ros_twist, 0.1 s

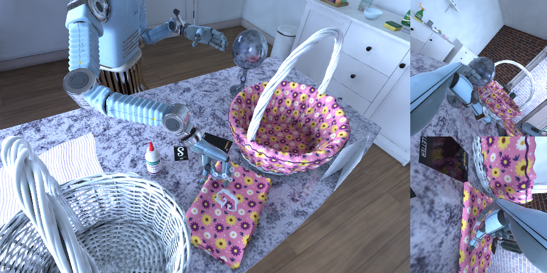R 629 -514 39, 2 -63 -78, 87 40 -30, 40, tips 16 46 128, 17 134 128, 7 70 81, -9 63 71, -20 61 62. L 454 67 205, 26 -96 -14, -97 -25 -8, 108, tips 16 -23 126, 25 -155 127, 7 -155 127, -11 -156 122, -28 -156 103. Camera 677 -944 702, -14 67 -73, 96 26 6

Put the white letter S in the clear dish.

right_twist: {linear: {x: -0.016, y: 0.062, z: 0.124}, angular: {x: 0.00, y: 0.00, z: 0.00}}
right_gripper: {position: 0.038}
right_thumb: {thumb_x: 0.000, thumb_y: 0.000, thumb_z: 0.000}
right_index: {index_x: 0.000, index_y: 0.000, index_z: 0.000}
right_middle: {middle_x: 0.000, middle_y: 0.000, middle_z: 0.000}
right_ring: {ring_x: 0.000, ring_y: 0.000, ring_z: 0.000}
right_little: {little_x: 0.000, little_y: 0.000, little_z: 0.000}
left_twist: {linear: {x: 0.000, y: 0.000, z: 0.000}, angular: {x: 0.00, y: 0.00, z: 0.00}}
left_gripper: {position: 0.108}
left_thumb: {thumb_x: 0.000, thumb_y: 0.000, thumb_z: 0.000}
left_index: {index_x: 0.000, index_y: 0.000, index_z: 0.000}
left_middle: {middle_x: 0.000, middle_y: 0.000, middle_z: 0.000}
left_ring: {ring_x: 0.000, ring_y: 0.000, ring_z: 0.000}
left_little: {little_x: 0.000, little_y: 0.000, little_z: 0.000}
